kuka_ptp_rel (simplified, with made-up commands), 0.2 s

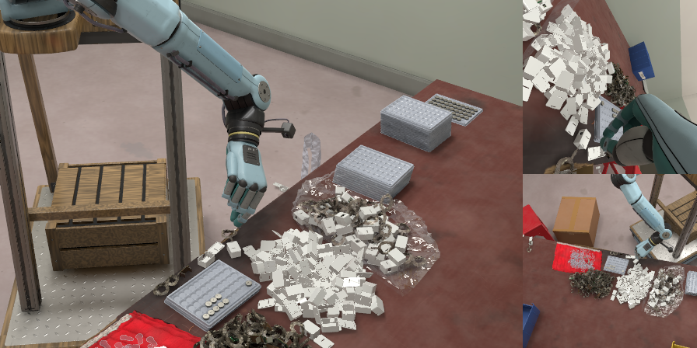R joints -21 72 46 110 60 -84 -66, 647 325 71, 24 -39 -89, 95 29 13, 0, tips 15 46 123, 16 58 125, 7 45 64, -10 43 57, -22 42 52. Torso joints 650. Camera 1724 239 901, -82 10 -56, 11 99 1

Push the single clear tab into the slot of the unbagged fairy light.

PTP_REL {A1 -0.40, A2 1.36, A3 -1.09, A4 -2.62, A5 1.20, A6 -0.06, A7 -1.77}
GRIP(0.1)
SET_middle({middle_x 0.0, middle_y -0.6, middle_z 1.2})
